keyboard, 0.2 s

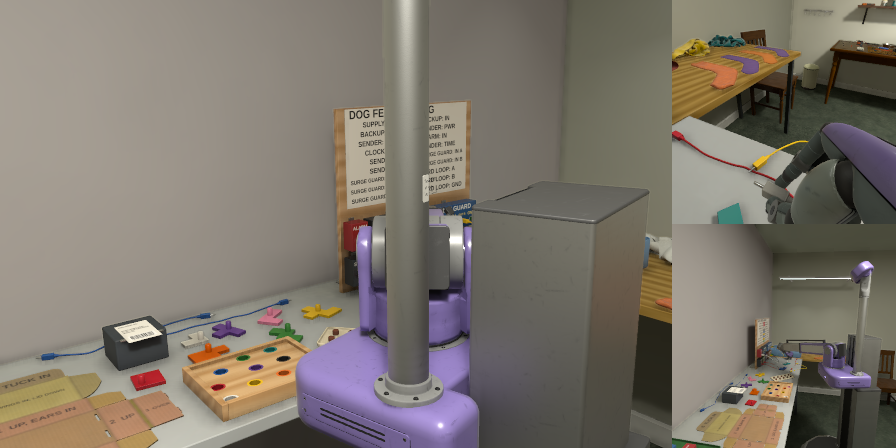R 382 526 1624, 40 83 39, 66 3 -75, 0, tips 15 36 121, 16 60 122, 7 33 73, -8 29 67, -17 31 59. Base. Camera 626, -1 22 97, 100 3 0

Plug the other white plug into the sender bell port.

> a12 r23 w2 q8
